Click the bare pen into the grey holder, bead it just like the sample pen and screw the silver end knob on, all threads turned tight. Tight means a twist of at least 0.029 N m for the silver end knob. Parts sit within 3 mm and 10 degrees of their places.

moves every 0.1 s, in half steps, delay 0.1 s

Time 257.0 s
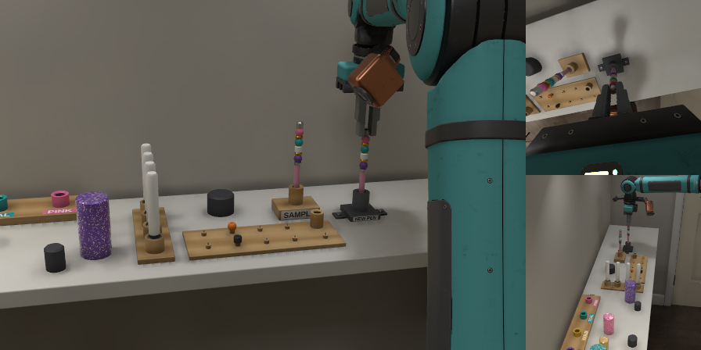C521 R550589534500600500598500522012

hold
hold
R499498498500500500510
R499498498500500500509
hold
hold
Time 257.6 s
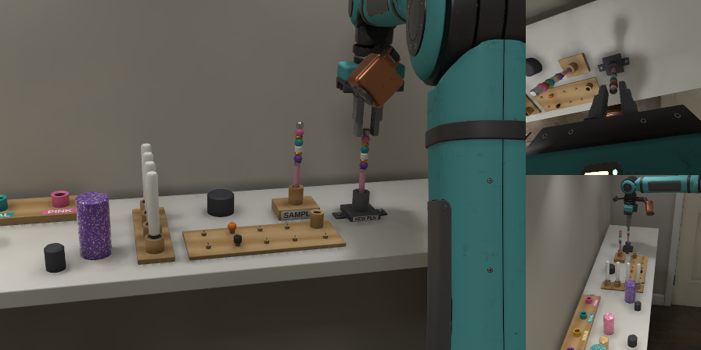C521 R550589534499600500598500521021

R500496497500476500500
R500496497500434500500
R500496497500396500500
R499498498500374500500
R499498498502366499500
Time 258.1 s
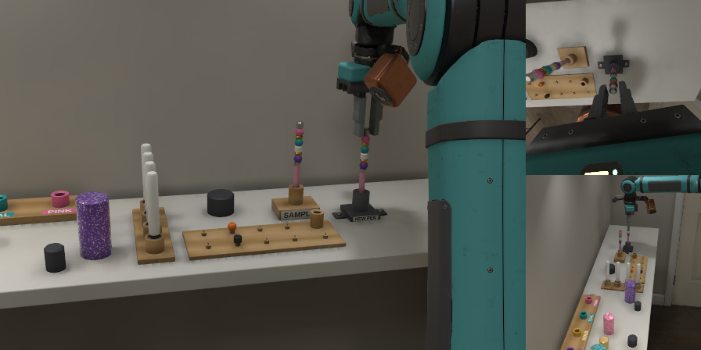C521 R550589534499600500588501548021

R499498498502364499500
R499496498502362499500
R499496498500362500500
R499498498500362500500
R500498497500364500500
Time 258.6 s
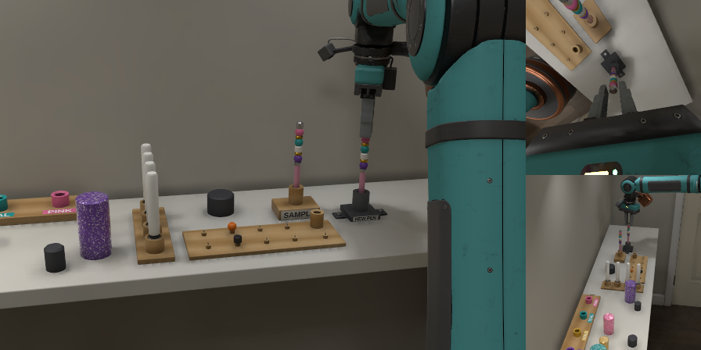C521 R550589534500600500511500599021

R500498497502364499500
R500496497502364499500
R499496498501364502500
R499498498501362502500
R499498498501362502500
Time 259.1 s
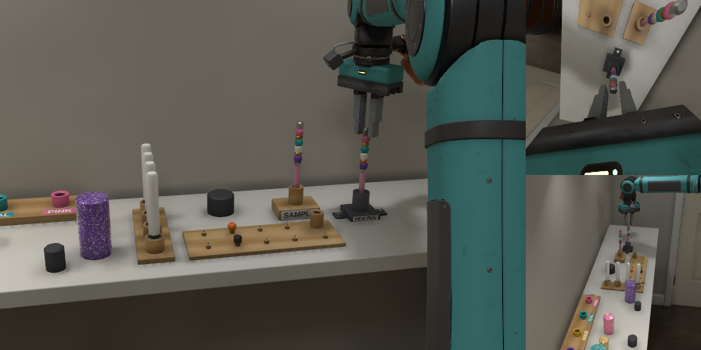C521 R550589534500600500424500565021

R500498497500362500500
R500496497500364500500
R500498497500364500500
R499498498501364502500
R499498498501364502500
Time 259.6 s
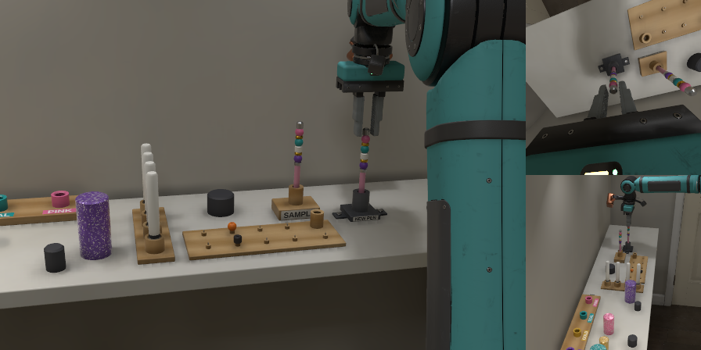C521 R550589534500600500404500473021

R499496498501364502500
R500496497500362500500
R500496497500362500500
R500498497500362500500
R499498498498364501500
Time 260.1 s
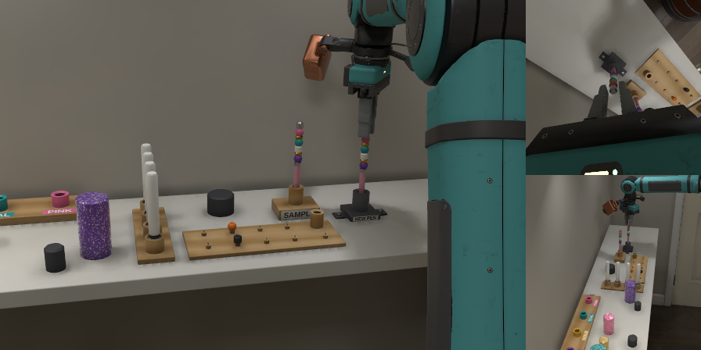C521 R550589534500600500469500405021

R499498498498364501500
R499498498498364501500
R499498498500362500500
R499496498500362500500
R499496498500364500500
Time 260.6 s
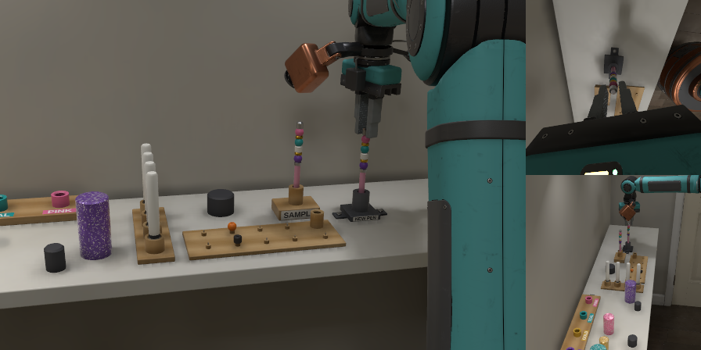C521 R550589534500600500561500421021

R500496497500386500500
R500498497500428500500
hold
hold
R499498498499498498479
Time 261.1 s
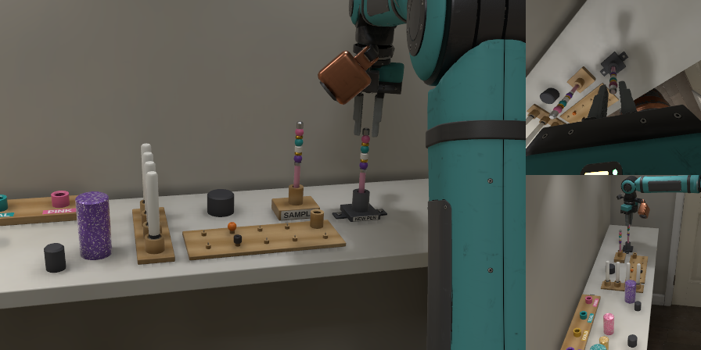C521 R550589534499600500598501479021

hold
hold
hold
hold
hold
R499498498500544500500
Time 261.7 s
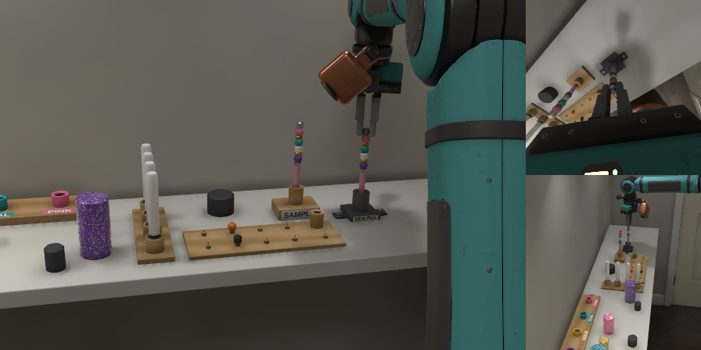C521 R550589534500600500598500480012

R499498498500588500500
R500498497500622500500
R500498497502632499500
R500498497502634499500
R500498497502636499500
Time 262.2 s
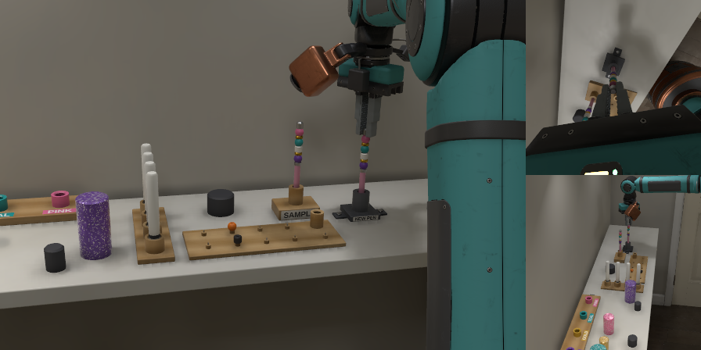C521 R550589534500600500565500424012

R499498498500636500500
R499498498500638500500
R499498498500638500500
R500498497502638499500
R500498497502636499500
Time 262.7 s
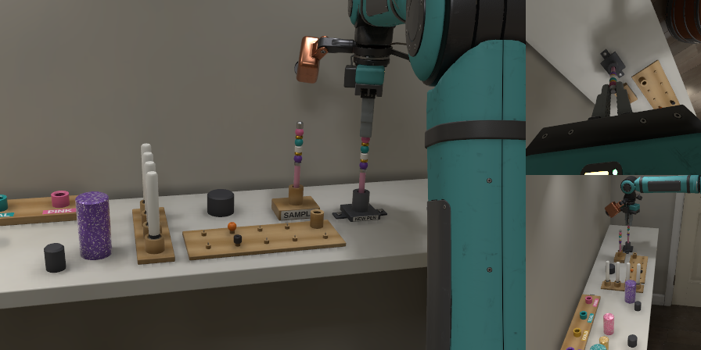C521 R550589534500600500473500404012

R500498497500636500500
R500498497500636500500
R499498498500638500500
R499498498499638498500
R499498498499636498500
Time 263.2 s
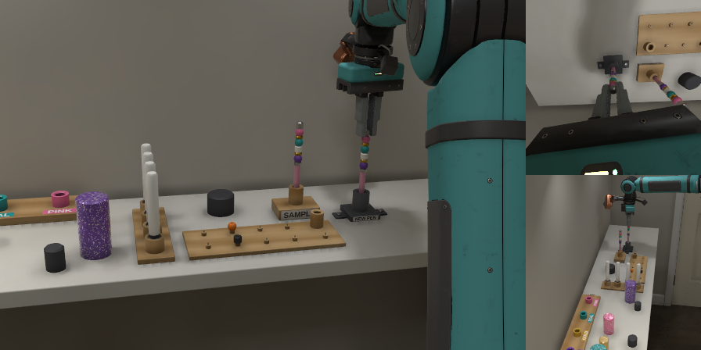C521 R550589534500600500405500468012

R499498498500636500500
R500498497500636500500
R500498497500638500500
R499498498500638500500
R499498498499638498500
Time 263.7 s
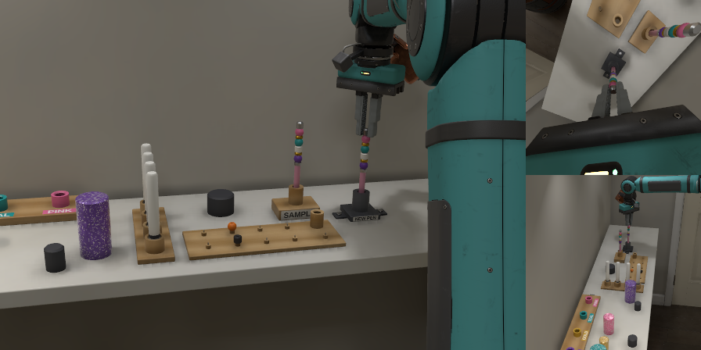C521 R550589534499600500421499561012

R499498498499636498500
R499498498500636500500
R500498497500636500500
R500498497500636500500
R499498498499638498500
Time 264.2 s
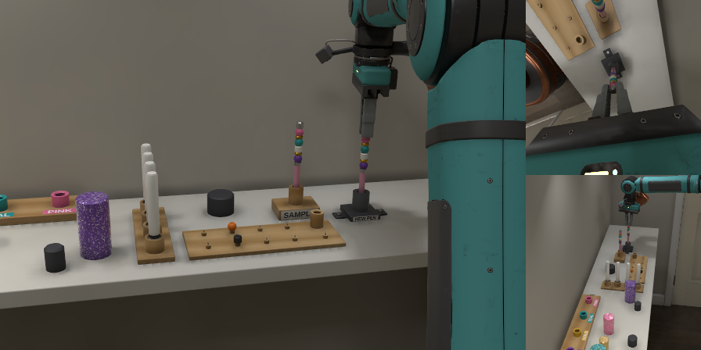C521 R550589534500600500506500600012

R499498498499638498500
R499498498500638500500
R500498497500636500500
R500498497500630500500
R499498498500594500500
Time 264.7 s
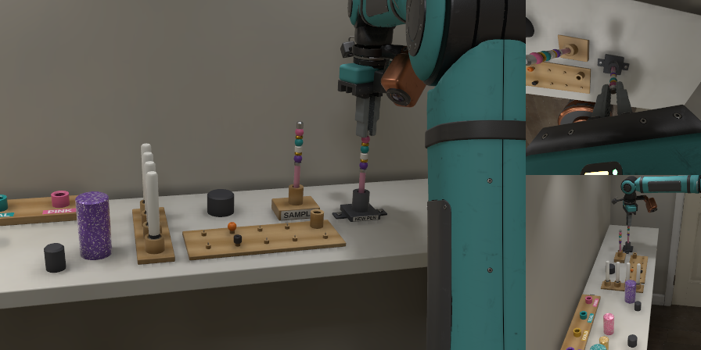C521 R550589534500600500586500551012

hold
hold
hold
hold
hold
R500498497500500500510
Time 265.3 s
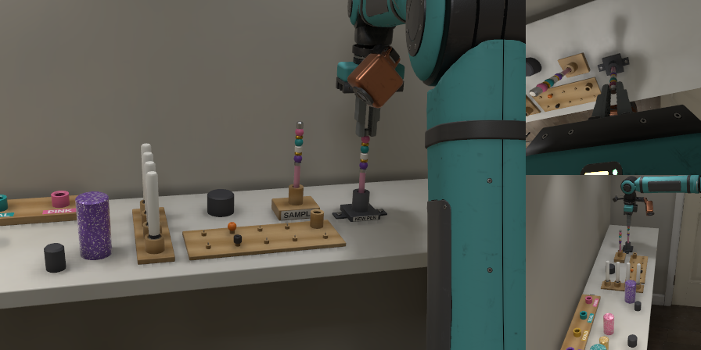C521 R550589534500600500598500522012

R500498497500500500509
hold
R499496498
R499496498500476500500
R499496498500436500500
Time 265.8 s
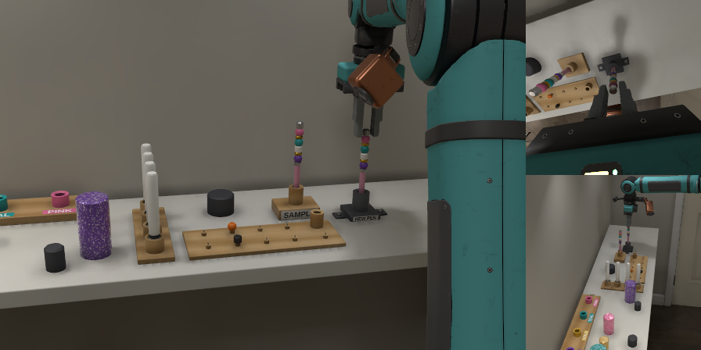C521 R550589534500600500598500522021

R499498498500396500500
R500498497500374500500
R500498497500366500500
R500496497500364500500
R499496498500364500500
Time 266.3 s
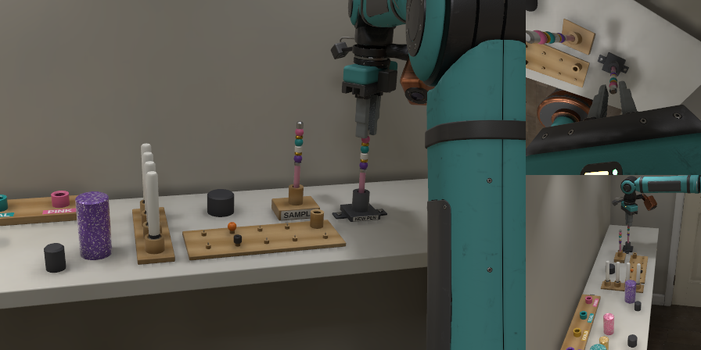C521 R550589534500600500556500583021

R499496498500364500500
R499498498501362502500
R499498498501362502500
R499498498503362500500
R499496498502364499500
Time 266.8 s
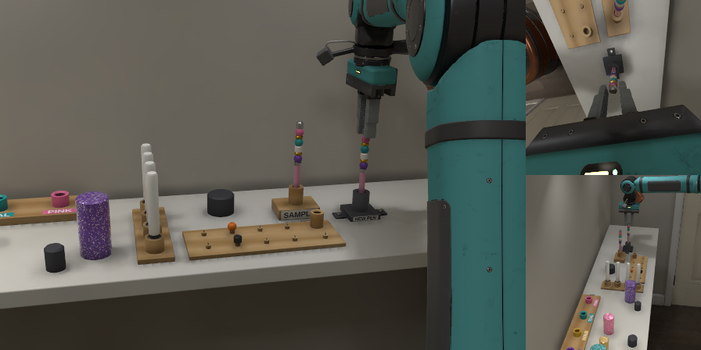C521 R550589534499600499463500593021

R500496497502364499500
R500496497500364500500
R500498497501364502500
R499498498501362502500
R499498498501362502500
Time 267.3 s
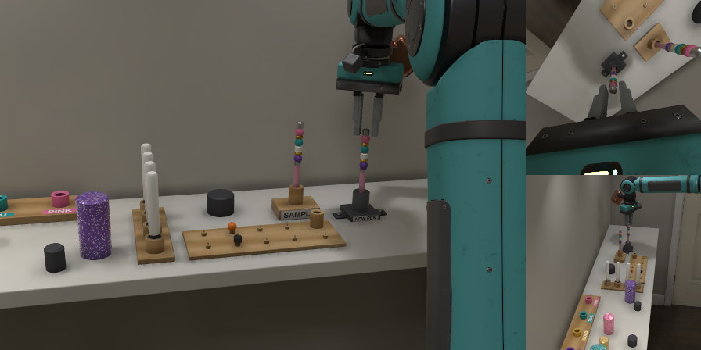C521 R550589534500600500402500521021

R499498498500362500500
R500498497500364500500
R500498497500364500500
R500496497501364502500
R499496498498364501500
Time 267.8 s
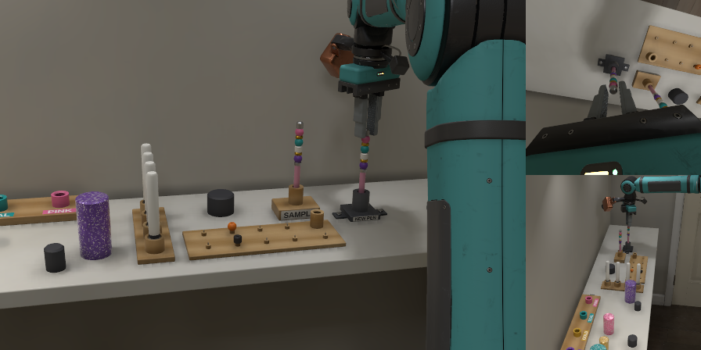C521 R550589534500600500428500431021

R499496498498364501500
R499498498500362500500
R499498498500362500500
R500498497500362500500
R500498497498364501500
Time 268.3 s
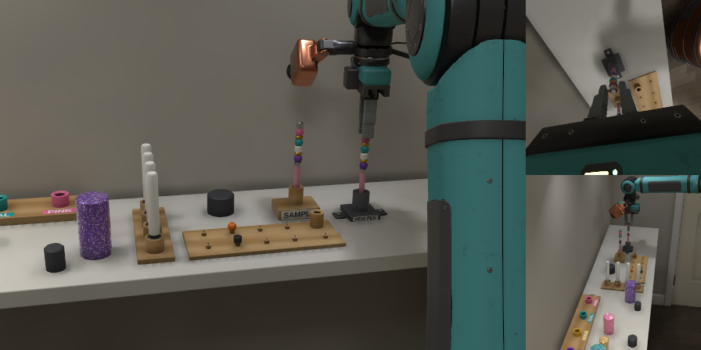C521 R550589534500600500517500401021

R500498497498364501500
R499496498498364501500
R499496498500364500500
R499496498500386500500
R499498498500428500500
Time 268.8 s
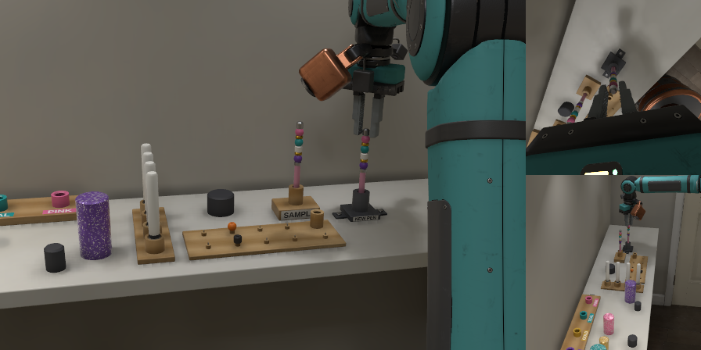C521 R550589534500600500591500458021

hold
hold
R500498497500498500479
hold
hold
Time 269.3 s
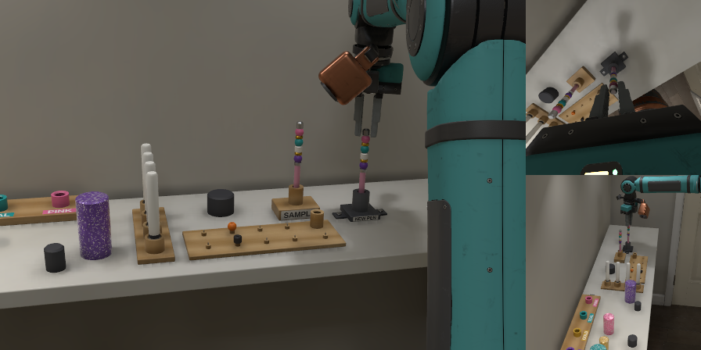C521 R550589534499600500598501480012

hold
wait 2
R499496498499542498500
R499496498499586498500
R499496498499620498500
R500496497502632499500
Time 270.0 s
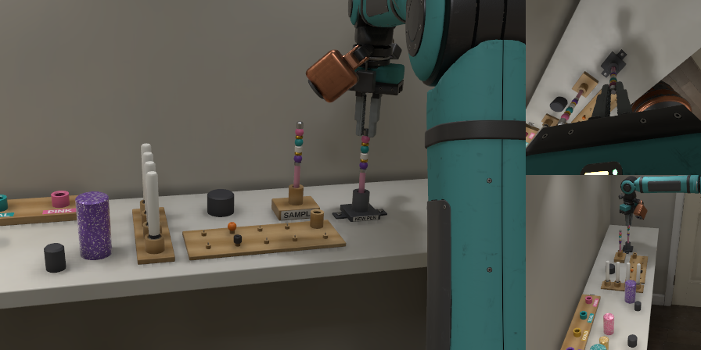C521 R550589534500600500589500454012

R500496497502636499500
R500496497502636499500
R499496498500636500500
R499496498500636500500
R499496498500636500500
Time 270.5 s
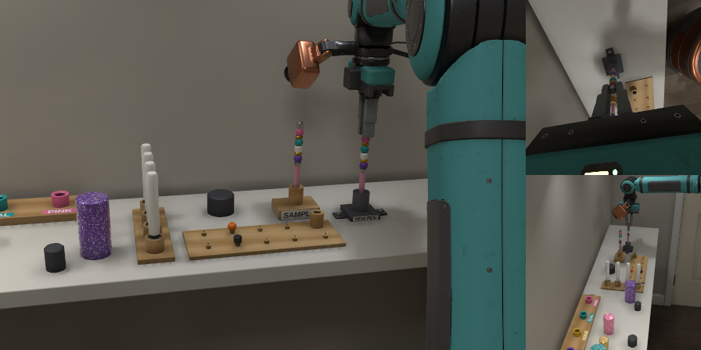C521 R550589534500600500513500401012

R500496497502636499500
R500496497502636499500
R500496497502636499500
R499496498500636500500
R499496498500638500500
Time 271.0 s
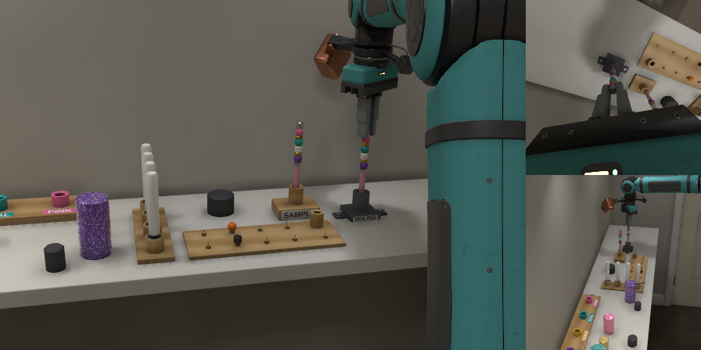C521 R550589534500600500425500434012

R499496498500638500500
R499496498502636499500
R499496498502636499500
R499496498502636499500
R499496498500636500500
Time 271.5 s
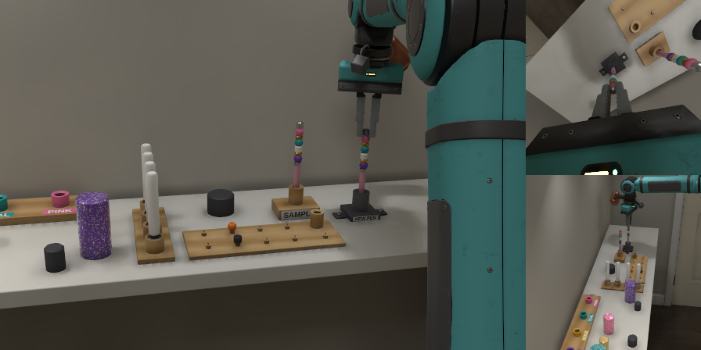C521 R550589534500600500403500525012

R499496498500636500500
R500496497500636500500
R500496497499636498500
R500496497500636500500
R499496498499636498500
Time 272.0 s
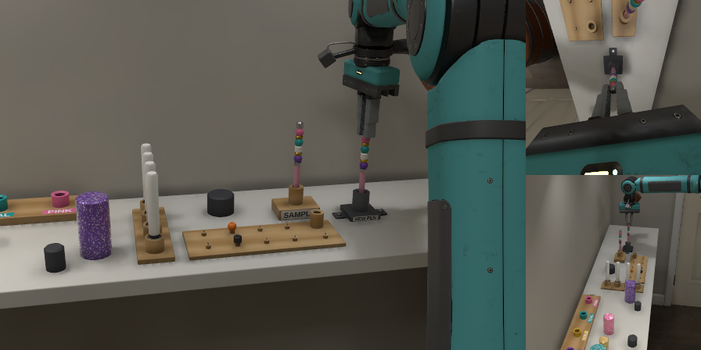C521 R550589534500600500466500594012

R499496498500638500500
R499496498500634500500
R500496497500620500500
R500496497500604500500
R500496497500594500500
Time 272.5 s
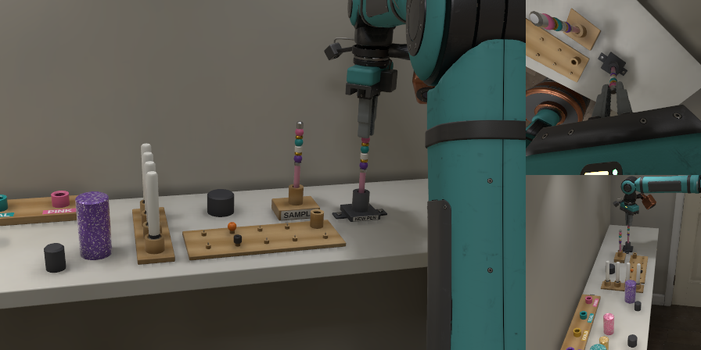C521 R550589534500600501555500584012

R499496498500584500500
R499496498500560500500
hold
hold
hold
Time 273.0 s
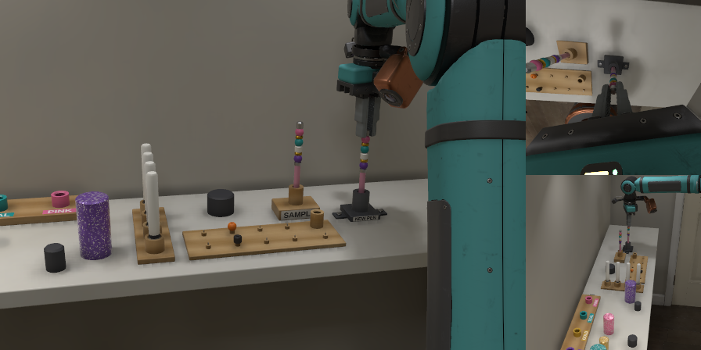C521 R550589534500600500586500551012

hold
hold
R500496497500500500510
hold
hold
hold
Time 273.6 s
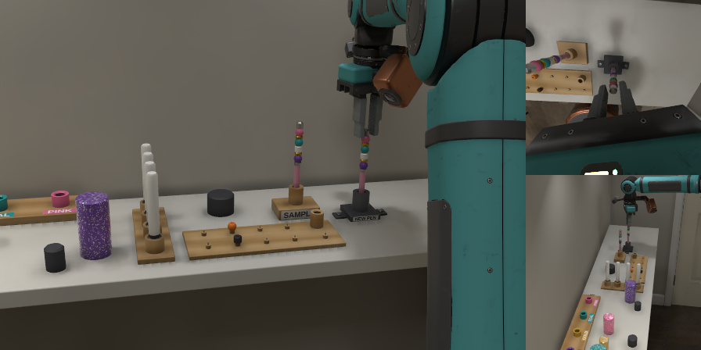C521 R550589534500600500586500551022

R499494498500500500540
R499484498500500500540
R499464498500500500527
R499438498
R499416498
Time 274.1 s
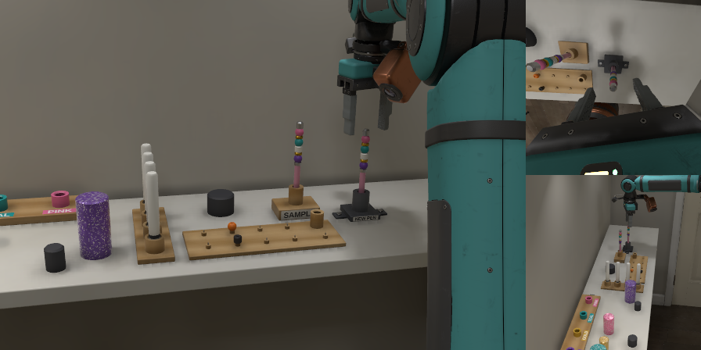C521 R550586534500600500586500551070

R500400497
R500402497
R500412497
R499430498
R499450498
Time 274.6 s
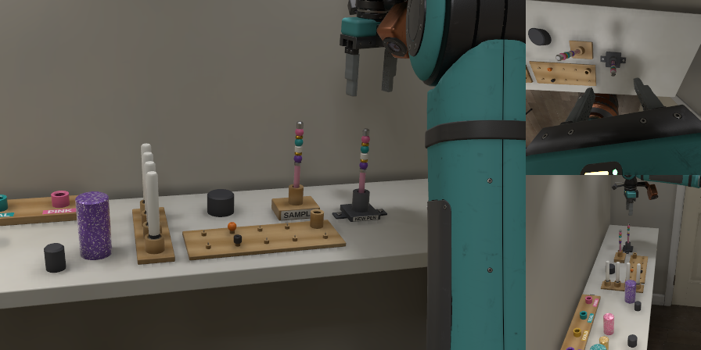C521 R550568534500600500586500551070

R499470498
hold
hold
hold
hold
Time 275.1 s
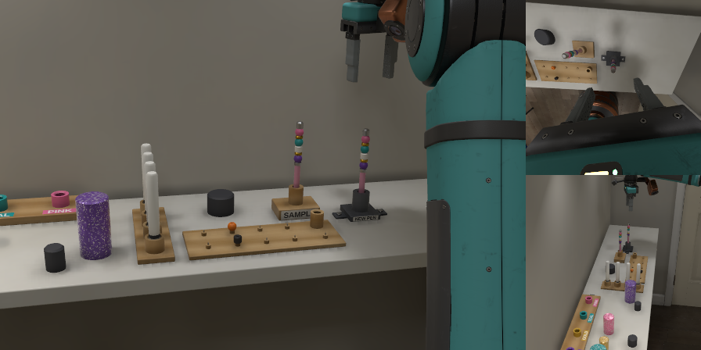C521 R550563534500600500586500551070

hold
hold
hold
hold
hold
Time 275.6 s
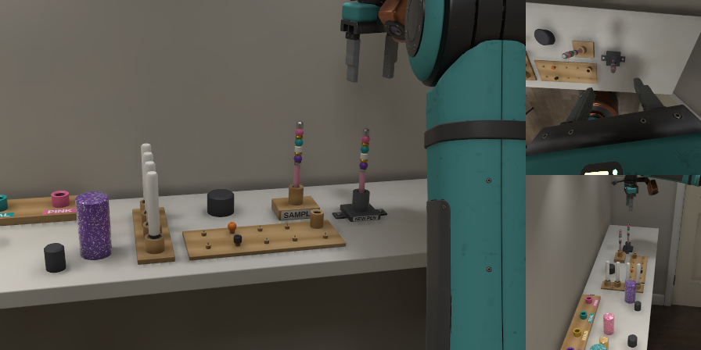C521 R550563534500600500586500551070

done
